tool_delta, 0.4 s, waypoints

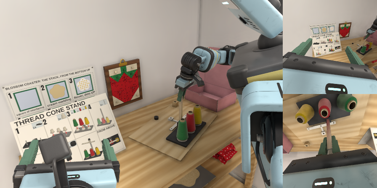R 171 430 896, -20 97 16, -63 0 -77, 14. L -141 215 274, -32 7 95, 92 27 29, 110. Base. Camera 633, -3 40 92, 100 8 0

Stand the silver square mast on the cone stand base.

R502500506500500500486 L500500500
